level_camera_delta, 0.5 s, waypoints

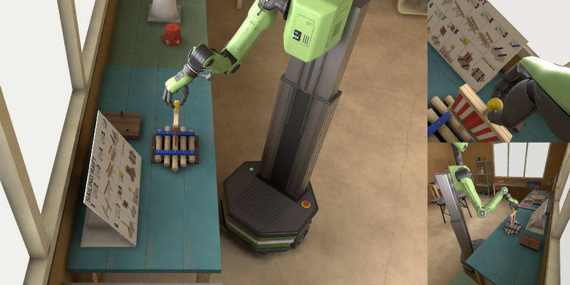R -41 1220 1361, 0 100 0, -93 0 -36, 19, tips 16 28 124, 24 62 126, 7 62 126, -10 43 56. Base. Camera 1482, 6 72 69, 100 -8 0

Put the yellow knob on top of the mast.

R500500500500500500522t500488500i500514500m500514500r500499504 B500500500
